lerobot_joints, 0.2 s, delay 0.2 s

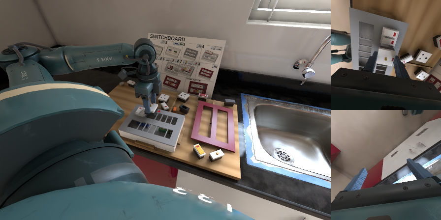R joints 116 2 84 76 66 100 99, 390 -546 301, 0 0 -100, 0 100 0, 110. L joints 88 94 -85 127 -88 92 151, 312 394 116, 0 0 -100, 88 47 0, 44. Torso joints 386. Base. Head 47 43. Camera 85 61 469, 49 54 -69, 74 -68 0
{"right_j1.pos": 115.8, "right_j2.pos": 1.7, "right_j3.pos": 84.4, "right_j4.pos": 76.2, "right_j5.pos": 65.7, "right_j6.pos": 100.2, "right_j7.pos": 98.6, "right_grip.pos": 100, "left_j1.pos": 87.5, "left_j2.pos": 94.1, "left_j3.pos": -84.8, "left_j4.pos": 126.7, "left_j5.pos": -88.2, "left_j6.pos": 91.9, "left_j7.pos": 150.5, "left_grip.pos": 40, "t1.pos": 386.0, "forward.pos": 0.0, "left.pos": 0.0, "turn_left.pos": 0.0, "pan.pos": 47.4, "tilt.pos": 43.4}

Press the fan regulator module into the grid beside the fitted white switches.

{"right_j1.pos": 115.8, "right_j2.pos": 1.7, "right_j3.pos": 84.4, "right_j4.pos": 76.2, "right_j5.pos": 65.7, "right_j6.pos": 100.2, "right_j7.pos": 98.6, "right_grip.pos": 100, "left_j1.pos": 86.1, "left_j2.pos": 94.4, "left_j3.pos": -85.9, "left_j4.pos": 126.9, "left_j5.pos": -89.7, "left_j6.pos": 89.7, "left_j7.pos": 150.3, "left_grip.pos": 30, "t1.pos": 386.0, "forward.pos": -0.1, "left.pos": 0.0, "turn_left.pos": 0.0, "pan.pos": 47.3, "tilt.pos": 43.3}
